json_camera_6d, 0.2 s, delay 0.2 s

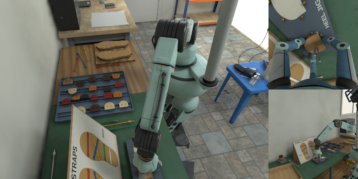R 43 336 756, 0 72 69, 66 52 -54, 54, tips 0 -35 146, 31 18 147, -29 17 146. Base. Camera 797, 0 -73 -69
{"arm": {"position": [0.043, 0.336, 0.756], "rotation": [0.752, -0.460, 0.471, 0.659, 0.520, -0.543], "gripper": 0.054, "thumb": [0.000, -0.035, 0.146], "index": [0.031, 0.018, 0.147], "middle": [-0.029, 0.017, 0.146]}, "base": [0.000, 0.000, 0.000]}

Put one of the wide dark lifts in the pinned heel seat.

{"arm": {"position": [0.043, 0.336, 0.756], "rotation": [0.752, -0.460, 0.471, 0.659, 0.520, -0.544], "gripper": 0.066, "thumb": [0.000, -0.042, 0.146], "index": [0.036, 0.021, 0.147], "middle": [-0.035, 0.021, 0.146]}, "base": [0.000, 0.000, 0.000]}
